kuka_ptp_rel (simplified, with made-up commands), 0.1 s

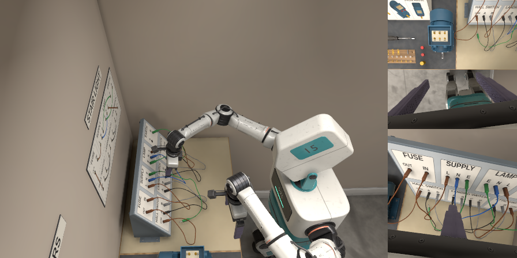R joints 99 43 -84 79 86 -95 42, 584 -282 1071, 21 -2 -98, -10 -99 0, 0. L joints 138 23 -99 92 -45 99 -111, 365 74 1229, 0 0 -100, 0 -100 0, 128. Torso joints 388. Base. Camera 580 608 2427, -9 -64 -76, -99 17 -2

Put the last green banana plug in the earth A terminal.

R: PTP_REL {A1 -0.65, A2 1.83, A3 0.64, A4 7.15, A5 -0.70, A6 1.35, A7 3.29}
L: PTP_REL {A1 0.01, A2 -0.06, A3 0.01, A4 -0.03, A5 0.02, A6 0.01, A7 0.02}
